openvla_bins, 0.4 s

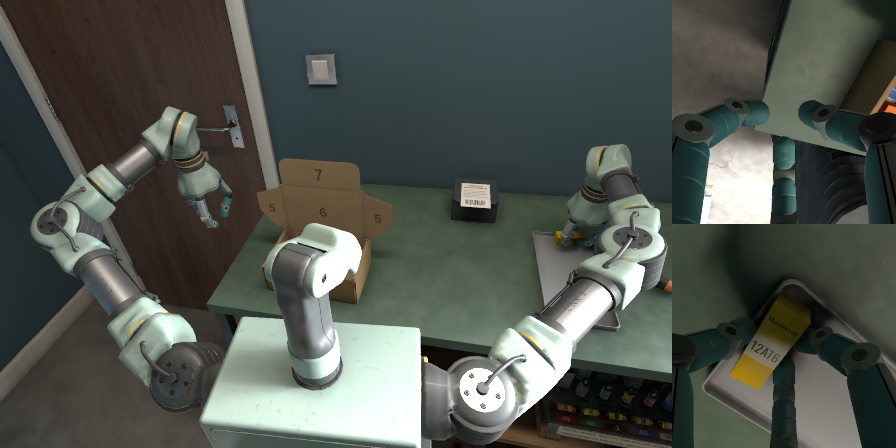R 601 38 1074, 10 70 71, -8 72 -69, 27, tips 0 -31 147, 12 8 148, -15 9 147. L -292 -17 1027, 14 74 66, 82 -46 34, 26, tips 0 21 146, 18 -11 147, -18 -10 147. Base. Camera 1580, -9 -79 -61

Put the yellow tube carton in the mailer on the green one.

128 128 128 128 128 128 29 128 130 128 126 127 126 132 126 126 128 128 128 128 128 128 46 128 128 128 128 128 128 128 128 128 128 128 128
